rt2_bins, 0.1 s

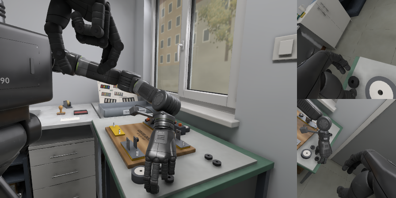R 417 -159 347, 0 0 -100, 82 58 0, 37, tips 15 21 124, 24 72 125, 6 73 125, -10 40 66, -22 39 59. L 506 2 49, -1 -1 -100, 0 100 -1, 44, tips 15 -17 124, 24 -76 125, 6 -76 125, -10 -40 66, -21 -39 60. Base. Camera 567 -385 335, -20 97 -15, 98 21 2

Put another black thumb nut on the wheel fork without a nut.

0 128 128 128 128 128 128 157 128 128 128 128 128 128 128 128 128 128 128 128 128 128 128 128 128 123 128 128 128 151 128 132 129 128 128 129 128 127 129 128 128 128 128 128 128 128 128 128
